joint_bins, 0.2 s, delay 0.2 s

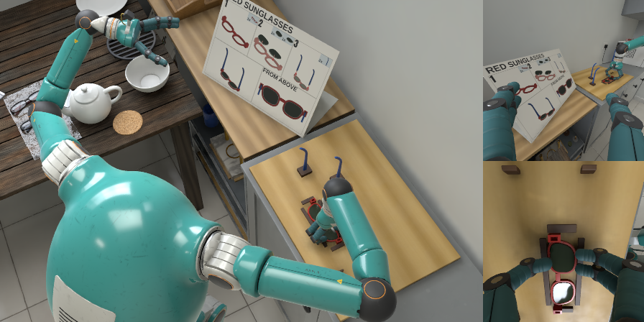R joints 27 100 -9 129 91 -78 -105, 357 -366 825, 0 0 -100, -88 48 0, 31, tips 0 -24 130, 12 24 131, -12 23 130. L joints 46 62 18 97 -60 73 -137, 541 274 1068, 38 -90 -20, -93 -37 -5, 126, tips 0 75 145, 12 -74 147, -12 -74 147. Torso joints 392. Base. Camera -317 -563 2322, 43 30 -85, 53 -85 -3

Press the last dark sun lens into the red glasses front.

128 128 128 128 128 128 128 35 128 125 128 128 127 129 128 127 129 128 128 128 128 128 128 128 255 128 128 128 128 128 128 128 128 128 128 128 128 128
